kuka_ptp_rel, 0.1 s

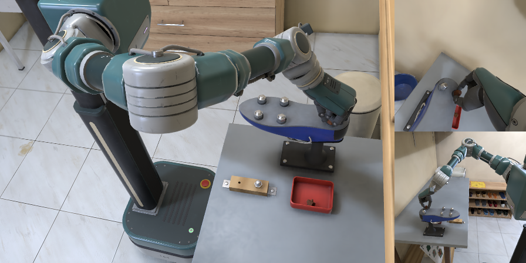R joints 114 30 -125 106 -117 58 -88, 585 -62 205, 1 -1 -100, 100 -7 1, 5, tips 16 33 124, 17 60 126, 7 45 63, -11 43 56, -22 42 51. Torso joints 723. Base. Camera 546 -635 896, -29 55 -78, 95 28 -16

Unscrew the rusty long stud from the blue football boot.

PTP_REL {A1 -0.66, A2 1.60, A3 0.79, A4 -0.57, A5 2.15, A6 -3.31, A7 -8.54}
GRIP(0.0)
